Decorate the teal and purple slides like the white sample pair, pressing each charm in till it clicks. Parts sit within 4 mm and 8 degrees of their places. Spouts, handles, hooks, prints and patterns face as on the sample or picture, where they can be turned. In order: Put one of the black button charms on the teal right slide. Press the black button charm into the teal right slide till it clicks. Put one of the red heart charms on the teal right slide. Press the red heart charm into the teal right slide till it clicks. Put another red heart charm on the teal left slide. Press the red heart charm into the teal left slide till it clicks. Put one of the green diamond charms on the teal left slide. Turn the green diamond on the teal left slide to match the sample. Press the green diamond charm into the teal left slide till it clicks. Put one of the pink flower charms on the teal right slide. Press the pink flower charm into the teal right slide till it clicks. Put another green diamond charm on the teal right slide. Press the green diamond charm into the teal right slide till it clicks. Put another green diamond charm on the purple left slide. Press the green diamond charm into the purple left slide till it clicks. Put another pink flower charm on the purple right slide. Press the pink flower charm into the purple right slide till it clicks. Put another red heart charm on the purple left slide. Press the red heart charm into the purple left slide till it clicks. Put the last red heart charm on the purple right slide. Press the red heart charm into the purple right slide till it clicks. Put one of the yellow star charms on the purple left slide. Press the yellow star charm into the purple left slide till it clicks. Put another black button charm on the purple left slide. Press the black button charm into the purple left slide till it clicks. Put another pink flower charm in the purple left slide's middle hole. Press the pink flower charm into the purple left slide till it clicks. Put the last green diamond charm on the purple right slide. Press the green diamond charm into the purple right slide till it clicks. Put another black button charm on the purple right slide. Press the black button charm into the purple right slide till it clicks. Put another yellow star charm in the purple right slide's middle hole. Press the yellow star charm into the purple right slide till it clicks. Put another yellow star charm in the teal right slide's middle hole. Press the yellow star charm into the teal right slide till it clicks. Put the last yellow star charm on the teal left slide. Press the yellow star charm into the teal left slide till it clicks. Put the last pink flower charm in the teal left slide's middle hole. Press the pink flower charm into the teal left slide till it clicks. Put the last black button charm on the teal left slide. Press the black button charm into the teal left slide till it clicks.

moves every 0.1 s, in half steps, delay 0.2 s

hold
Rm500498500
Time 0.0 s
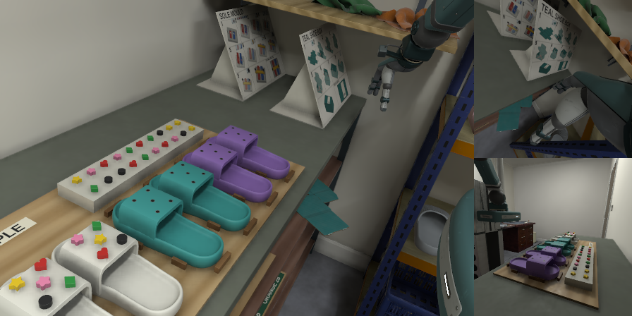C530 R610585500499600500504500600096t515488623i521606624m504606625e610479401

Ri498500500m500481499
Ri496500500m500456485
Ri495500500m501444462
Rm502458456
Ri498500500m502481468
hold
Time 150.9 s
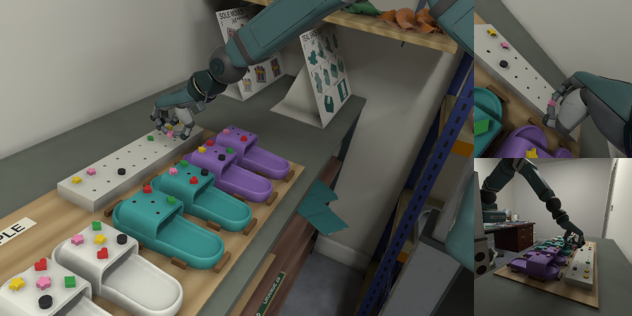C530 R486607449503599511411497546006t517532606i518561608m506544567e564495396

R590500487503502497500
R570506491503502497500i501496498m500500499
R549506492503500497500t500503499
R527506497t499502499i500497499
hold
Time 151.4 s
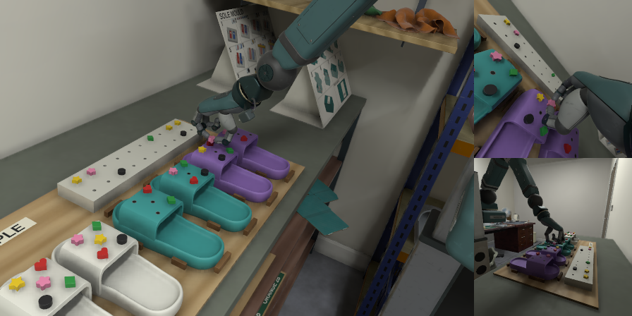C530 R506607446505599514412498547005t518532607i518560608m506544567e573485394

Rt500502499m500500501
hold
hold
hold
hold
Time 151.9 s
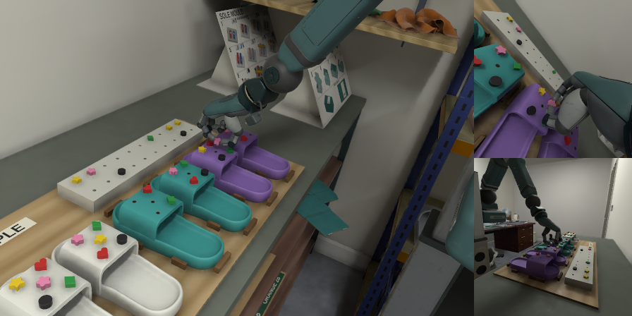C530 R507607446506599514412498547005t518532607i518560608m506544567e573485394

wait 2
R498508496
R498518494
R498520496
R499514498500500500500
R500512500
R500512500
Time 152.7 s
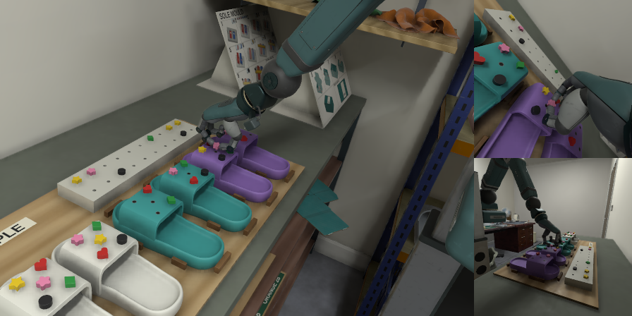C530 R507610445505599514412498547005t518532607i518560608m506544567e571487395

hold
R500502500
hold
hold
hold
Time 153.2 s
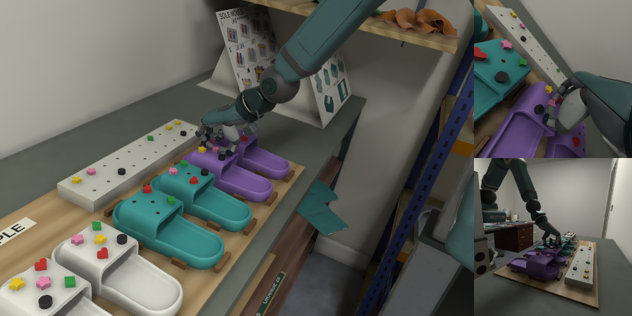C530 R507612445506599514412498547005t518532607i518560608m506544567e571488396

Rt500501499i500498499
Rt501500500i500499500
Rt500498500i500502500
Rt500495501i500504500
Rt499493500i499507499m500500502
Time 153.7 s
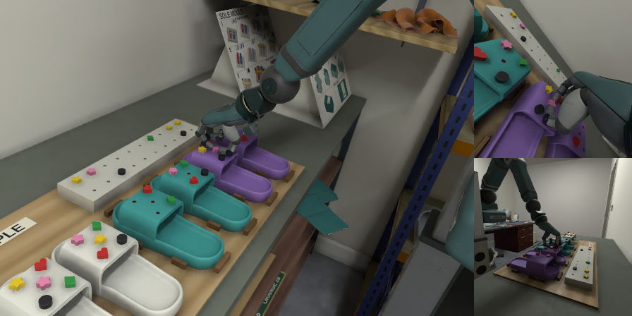C530 R507612445506599514412498547005t518532607i518561608m506544567e571488396

Rt499496500m500500504
Ri499503500m500500505
Rm500500504
R500492500499500498500t500501499m500500503
R500480500496500495500t500501500
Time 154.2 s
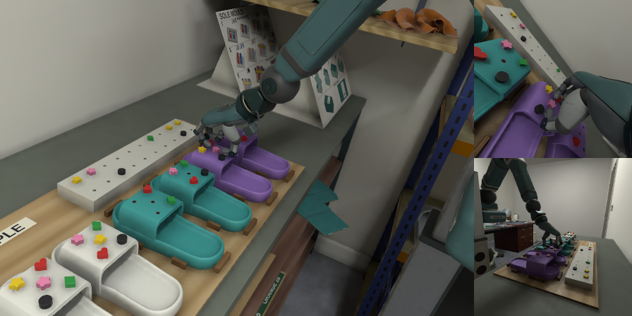C530 R507612445506599514412498547015t517526607i517567608m506543572e571488396

R509476496494500492500
R524486485493500490500
R530498483494500492500
hold
R506500498
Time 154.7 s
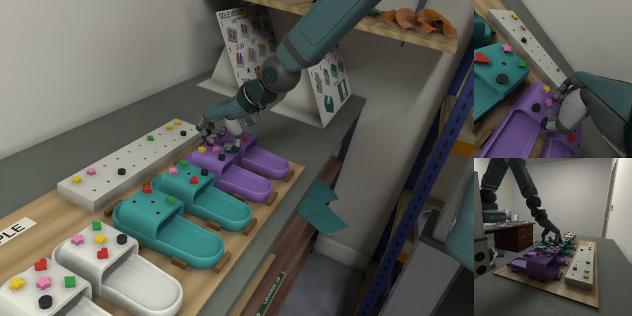C530 R510609443511599510412505547014t517527607i517567608m506543574e573484394

hold
hold
hold
R498508501
R498516501497500497500
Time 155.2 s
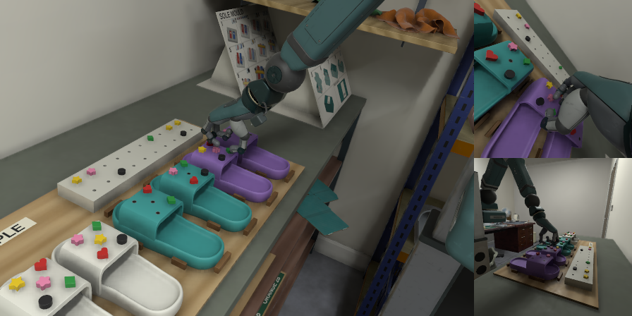C530 R512609443512599509412506547014t517527607i517567608m506543574e574484394

R500534500492500491500
R501548497487500486500
R503546497490500487500
R508538494494500492500
R512506493503498501500
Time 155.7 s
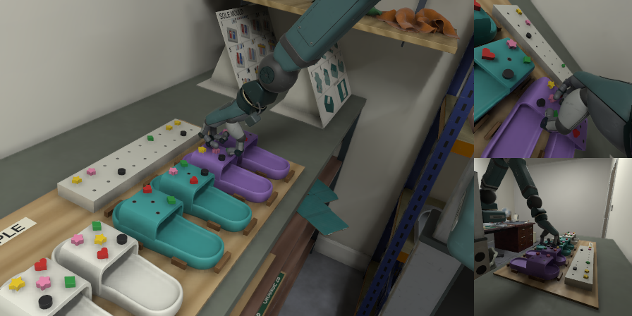C530 R510612443516599505413512547011t517527607i519561600m507543574e571488396

R509476496508500508500i498508509
R487470510502508510500i498509509
R456476530494518511500i499505504
R431492541490522511500i500499500
R411498547488522512500i500497497
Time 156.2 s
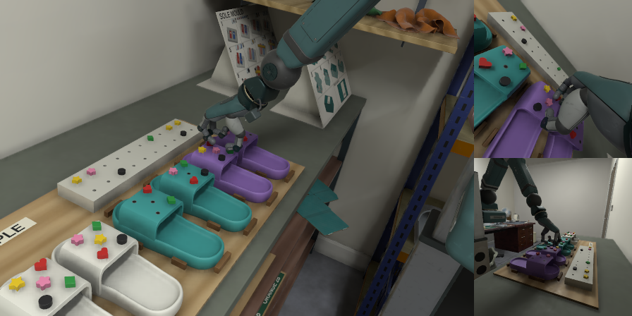C530 R507607445509599505415505553015t517527607i517570611m507543574e572486394

R405502548489522514500
R405508548489522516500i500499499
R405516548489522516500
R406524545490522517500
R417536540491522519500
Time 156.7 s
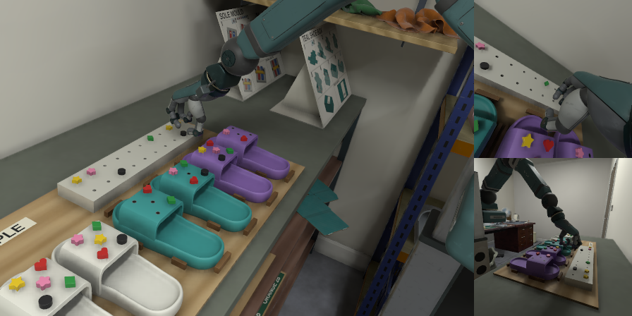C530 R482609457498600493427503568014t517527607i517567608m507543574e562502400

R436544532491522519500
R459544520492524521500
R479538511492522521500
R493522503495514513500
hold
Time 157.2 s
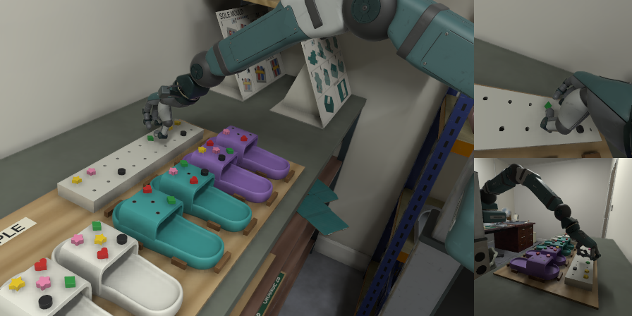C530 R467618464480597487442499582014t517527607i517567608m507543574e556520404

hold
R501500502501500502500
hold
hold
hold
hold
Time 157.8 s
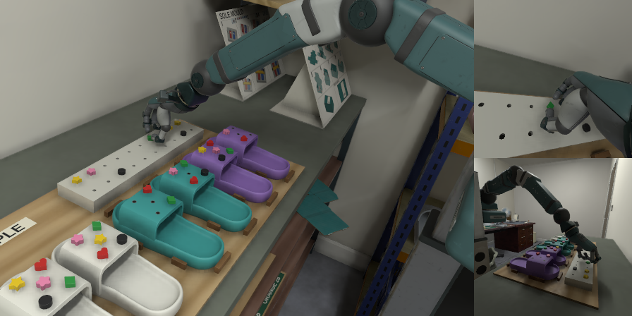C530 R467619464477596487444498583014t517527607i517567608m507543574e556521405

hold
R500514500t501504500i501495500
R498526501
R498524501i501494500
Rt500502500i501495500
R500506500i501495500
R500502500t499498501i500495500
Rt500499500i500499499
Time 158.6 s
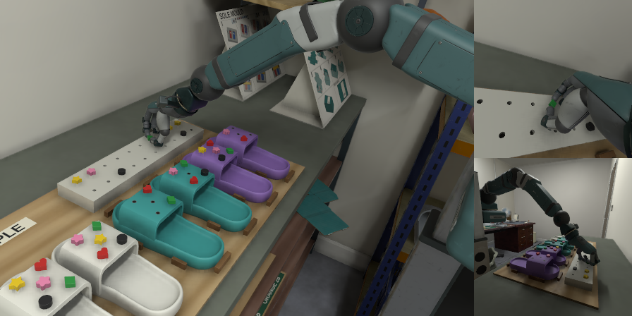C530 R467622464477596487444498583007t518530606i518560608m507543574e555523405

Rt500501499i500498498m500500499
Rt500503499i500498498m500500497
R500502500t500503499i500497499
Rt500503499m500500497
Ri501496499m500500497
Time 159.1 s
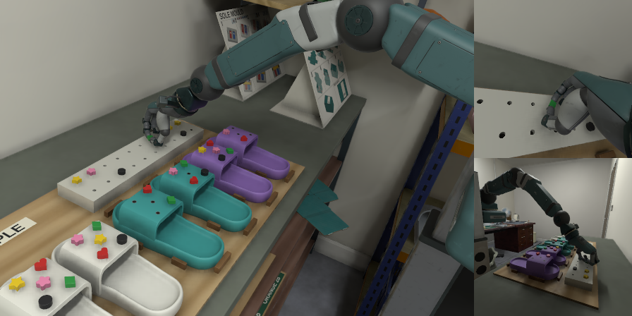C530 R467622464477596487444498583004t518532606i518558607m507544572e555523405

Rt500502500m500500497
Rm500500497
R500492500m500500497
R500482500m500500497
R507466501500500500500
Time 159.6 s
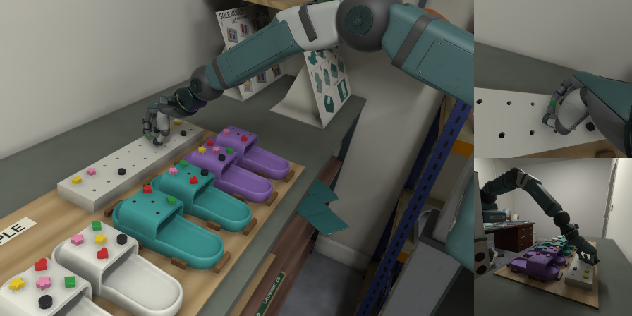C530 R467622464477596487444498583002t518534606i519557608m507544568e555523405

R517454504
R540446511500504500500t499500500m500501500
R564448518499508498500t500499500i500497498
R585456524499510498500m500500502
R594468527501510497500
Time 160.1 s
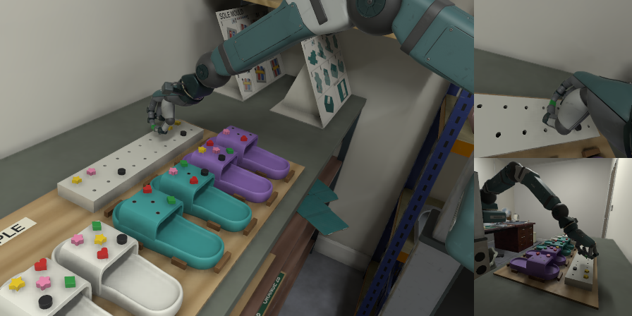C530 R472612466477597488446498584002t518533606i519557608m507544565e560510405

R597482528501512497500
R599490527499514498500t500502499i501496498
R600496529499514498500i501497499
R600500529502514499500
R593504527502514499500
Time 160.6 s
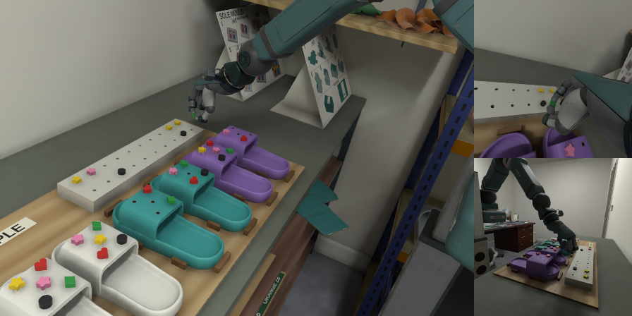C530 R497606472477597490456498590003t518533606i519557608m507544567e572497406

R583506525499512498500t499500500
R563506520499510498500
R546506515499506498500
R526504509
hold
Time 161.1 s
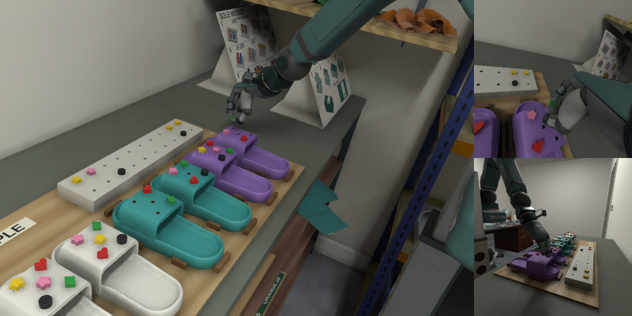C530 R517607478476597493466498594003t518533606i519557608m507544567e579492409

hold
R502500499500500500500
hold
R500498500
hold
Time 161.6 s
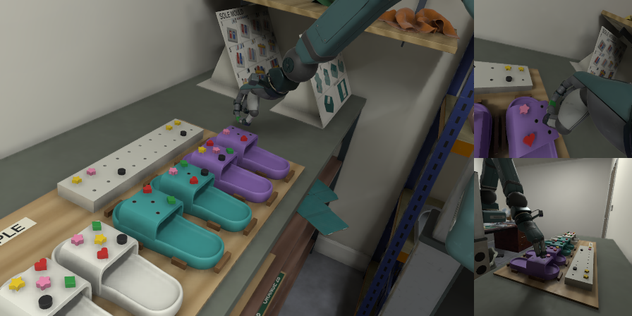C530 R519607479477597494466498594003t517533606i519557608m507544567e580492409

hold
hold
R495506498500504504500
R489510496497508508500
R487512495496510511500
R487512495496510511500
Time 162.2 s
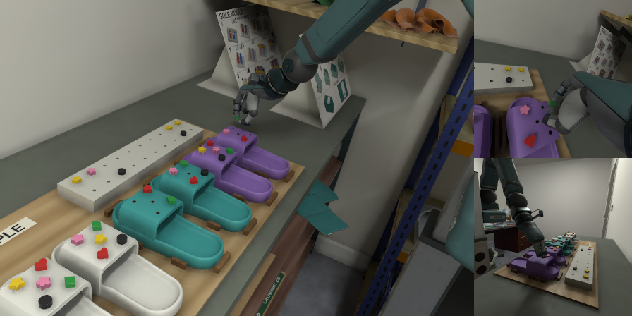C530 R518608479474596493469498595003t517533606i519557608m507544567e579493409

R491514495499506507500
R495512498t501501500m500500501
R500512500
R500512500
R500508500
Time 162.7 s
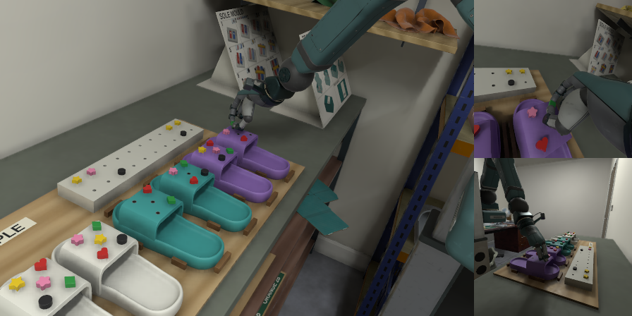C530 R516611478469595493473498596003t518533607i519557608m507544568e578495410

hold
hold
hold
hold
Ri500498499
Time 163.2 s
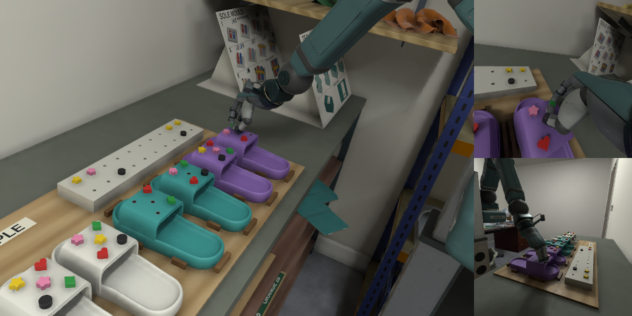C530 R516612478469595493473498596002t518533607i519557608m507544568e578496411

Rt500500499i500499500
Rt500498500i500502500
Rt500495502i500504500
Rt499492500i499510499m500500502
Rm500500504
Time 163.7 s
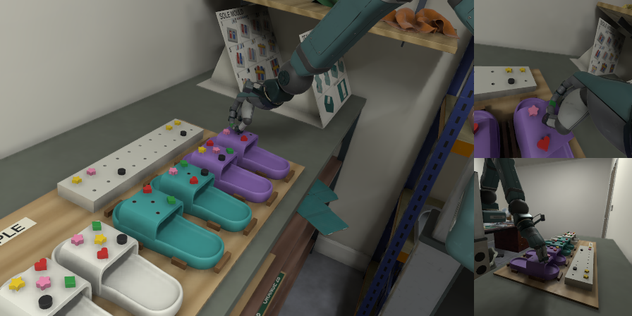C530 R516612478469595493473498596005t518531607i519559608m507544568e578496411

Rt499498499m500500504
Ri499501500m500500504
R500492500497502499500
R500480500492502497500
R502476490491502495500
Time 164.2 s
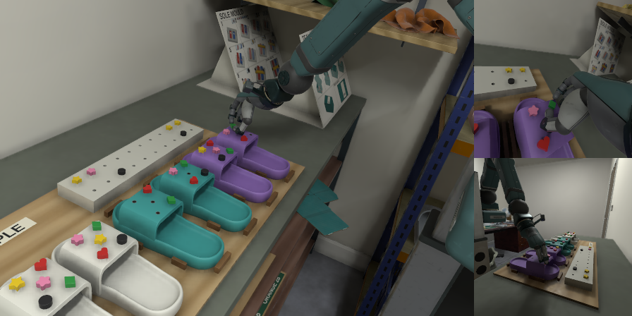C530 R516612478469595493474499596014t517526606i517567608m507544573e578496410

R505486472491500493500
R505496467491498495500
R504500479
hold
R500500500
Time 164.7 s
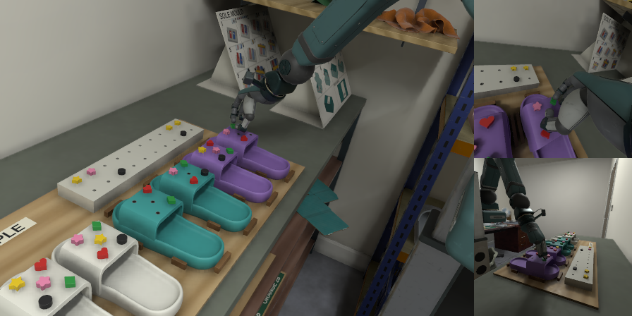C530 R517609473473595486474506596014t517526606i517567608m507544574e579492408

hold
hold
R500506500
R500516500497500497500
R498534501490500491500
R500548500486498487500
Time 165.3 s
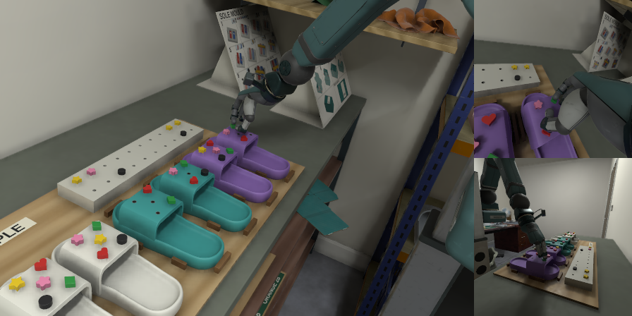C530 R517610473473595486474507596014t517526606i517566607m507544574e578493408

R500546496486498489500i499503503
R502536490493500494500
R503504486502502504500i498507508
R498474486510500509500i497509509
R477470492512490503500i497510509
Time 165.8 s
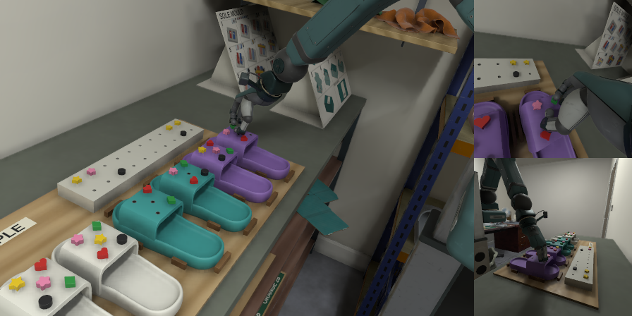C530 R517611474477596482474511596012t517526606i519562602m507544574e578494409

R451476502511478495500i499504504
R424492507509472490500i500499499
R408502509509470490500i501496497
R405512508510468489500
R410522509511468491500
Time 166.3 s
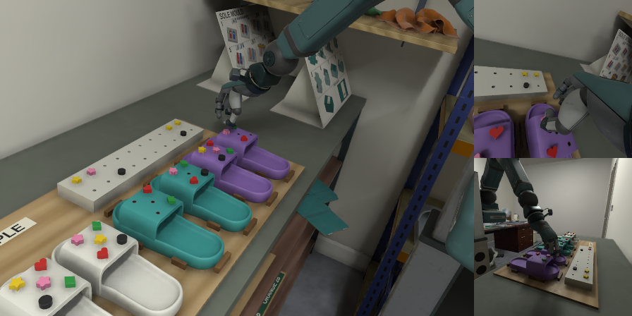C530 R503608475483598488456504590015t517526606i517568609m507544574e573497408

R423538507513470490500
R441548506512474493500
R466546502514476492500
R485536500513480494500
R496520500509488496500
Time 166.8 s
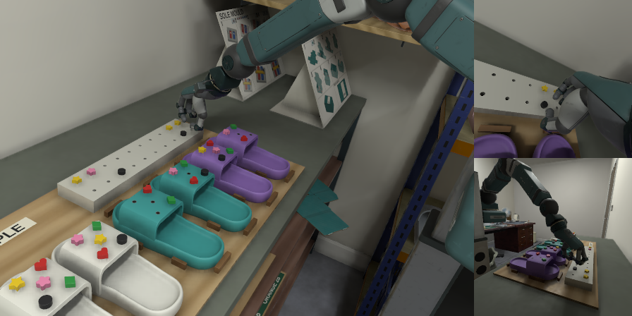C530 R487617477494600495435500576014t517526606i517567608m507544574e563514410

R497508499
hold
hold
hold
hold
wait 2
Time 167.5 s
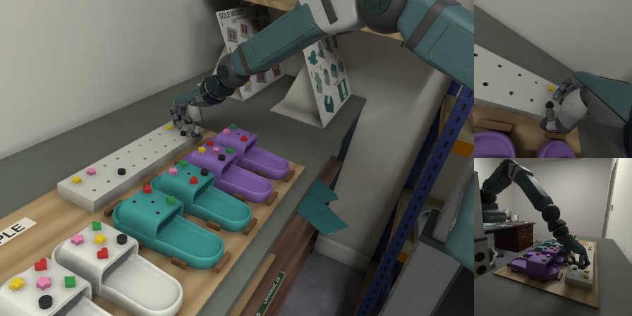C530 R486620477496600499431498572014t517526606i517567608m507544574e562516410

hold
R499514503t500504500i500495500
R499526503
R499524503i500495500
Rt500503500i500495500
R500504500i500495500
R500502500t500503500i500495500
R500502500t500504500i500497500
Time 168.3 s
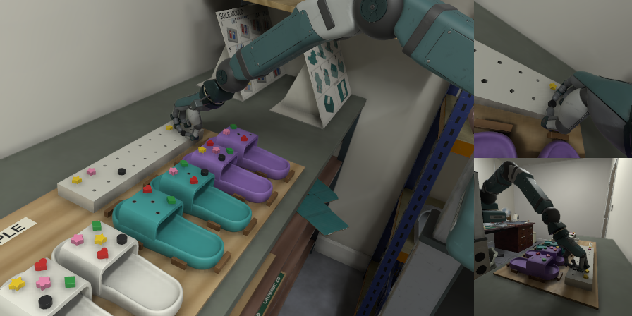C530 R486622477496600499431498572007t517530606i518561608m507544574e562518411

Rt500500499i500499499
Rt501502498i501497498m500500497
hold
Rt501503499i501496499m500500497
Rm500500497
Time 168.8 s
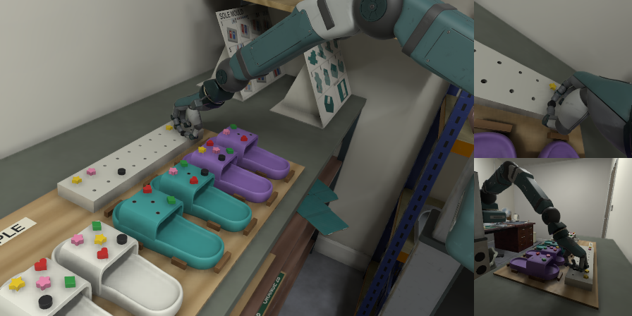C530 R486622477496600499431498572005t518532606i518559607m507544572e562518411

R500494500m500500497
R500484500m500500497
R504466500
R514450498t499501499m500500497
R540442496500504500500
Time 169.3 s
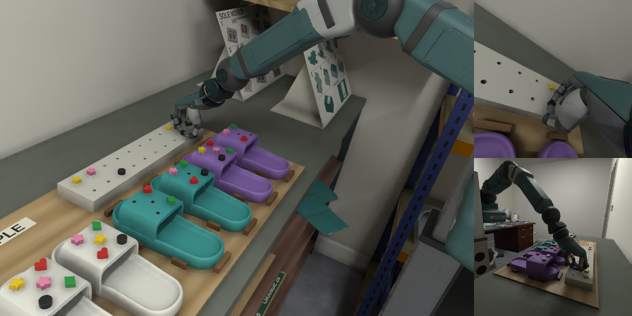C530 R486620478496600499431498572004t518533606i519559608m507544568e563516410

R565442494500506500500
R586454493500508500500
R597470493500510500500
R602486493499512498500
R603494492499512498500
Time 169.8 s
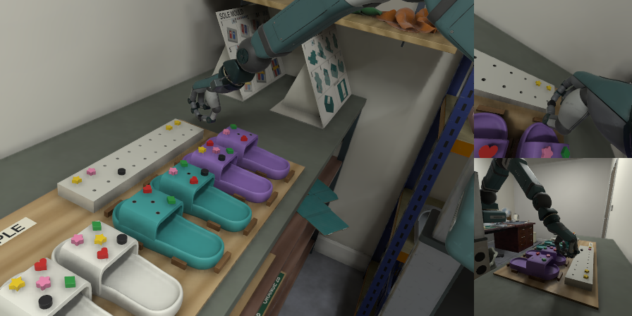C530 R500607476496600500434497576004t518533606i519559608m507544565e572498407

R597502493499512498500
R586506493499512498500
R566506497499508498500
R548506499499506498500
R526504500
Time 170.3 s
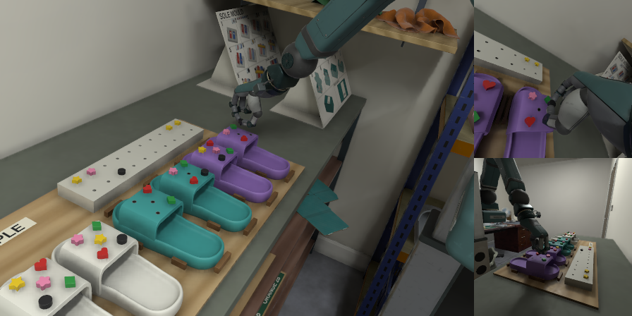C530 R524607474496600500443498582004t518533606i519559608m507544565e582488406

hold
hold
hold
hold
hold
hold
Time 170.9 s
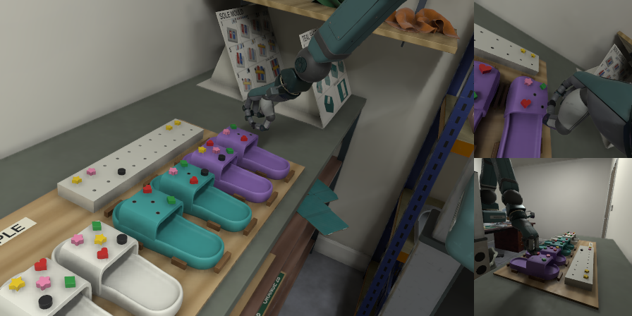C530 R529607474497600500444498583004t518533606i519559608m507544565e583487407

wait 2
R496508495
R494516492499500503500
R495518493
R498516496
R500514500500500500500
R500514500
Rt500501499i500495497m500501499
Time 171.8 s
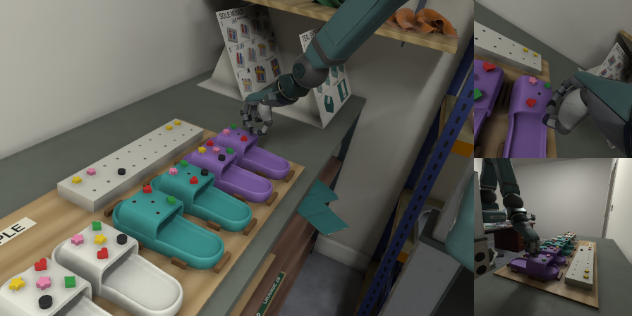C530 R528611472496600499444498583004t518533606i519559608m507544565e581490408

hold
hold
hold
hold
Rt500501500i500498499
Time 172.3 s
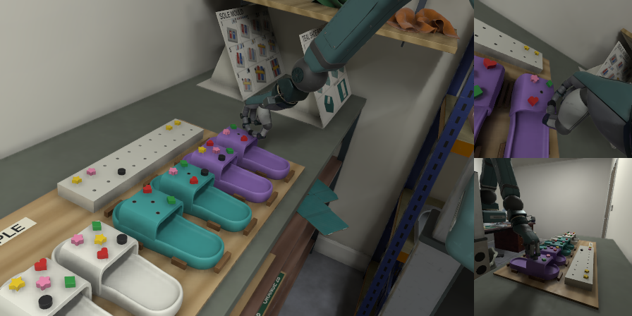C530 R528612473496600499444498583004t518532606i518559608m507545564e581490408

Rt500501500i500499500
Rt500498500i500502500
Rt500495500i500504500
Rt499493499i499508499m500499502
Rt499494500m500499505
Rt499498500i499504500m500499507
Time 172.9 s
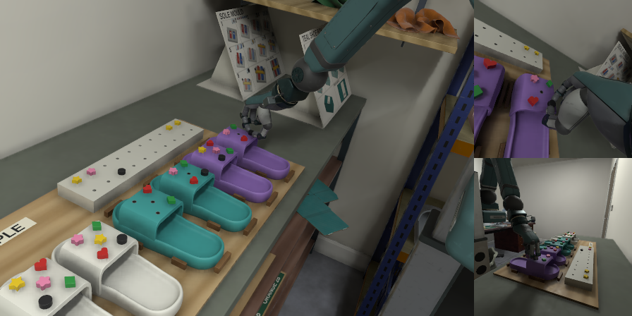C530 R528612473496600499444498583009t518529606i518562608m507545564e581490408

Rt500501500m500500506
R500492500497500499500m500500505
R500480500494500496500
R505476491491500495500
R515486474491500493500
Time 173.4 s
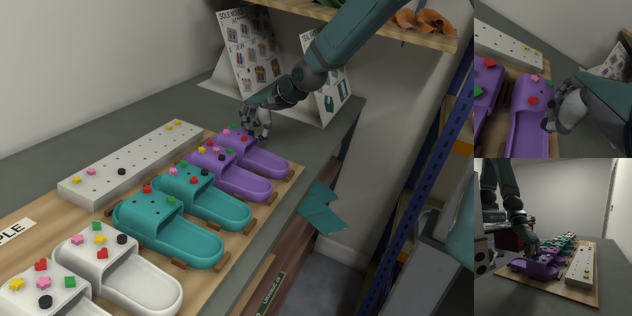C530 R528611473496600498445499583014t517527606i517567608m507544573e582489408

R516498471493500494500
R508500483497500497500
hold
hold
hold
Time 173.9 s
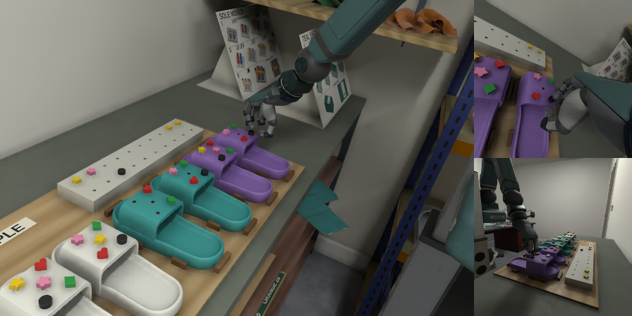C530 R531609468500600493445506583014t517527606i517567608m507543574e583486405

hold
R500506500
R500516500497500497500
R500534500491500493500
R502548499486500489500
R503546497487500490500
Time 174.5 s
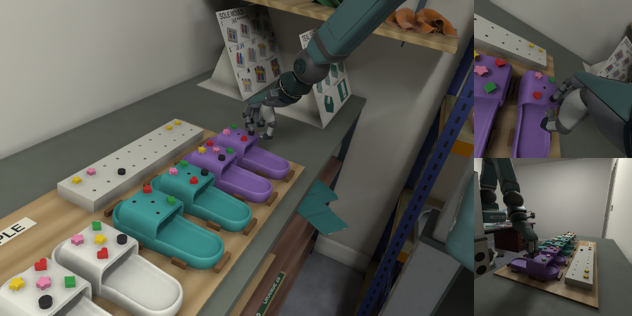C530 R530611468502600491445509583013t517527606i518565605m507543574e582488407

R505536491493500494500
R508504488503498501500i498507510
R504476489509498505500i497508511
R484472503510492502500i498507509
R457478521508484499500i499503503
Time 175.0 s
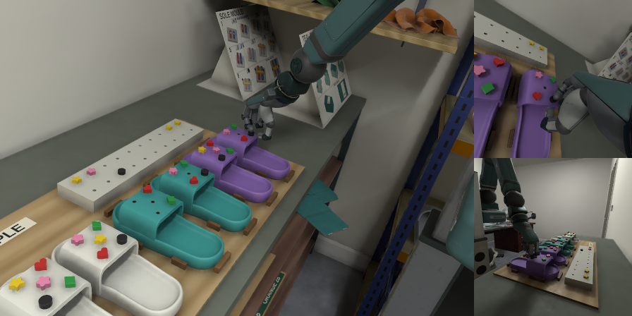C530 R530610468501600491445508583013t517527606i517567608m507543574e582487406

R431490532507480495500i500499498
R416494537508478494500i501497496
R410498539509478496500
R407502538509480496500
R408508540510482498500
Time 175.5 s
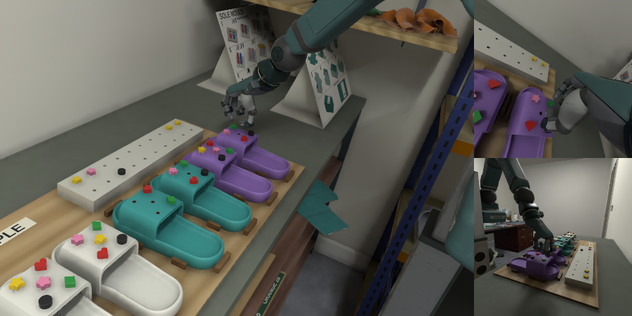C530 R513607476505600499432504573014t517527606i517567608m507544574e576495408

R408510540510482498500
R410516539510482498500
R413524536510482498500
R422534532512482497500
R438540527513484499500
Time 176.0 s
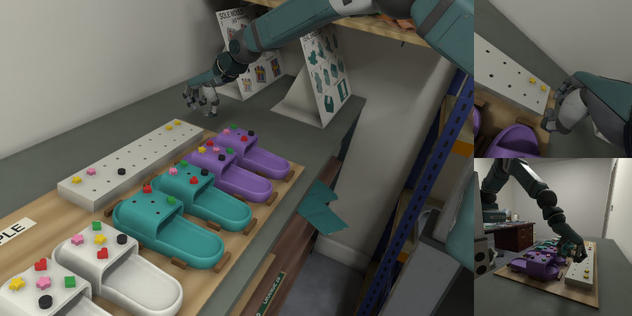C530 R490610487508599508420502560014t517527606i517567608m507544574e565515412

R460540518513486499500
R479536507511488500500
R492520501509492500500
R498508501
hold
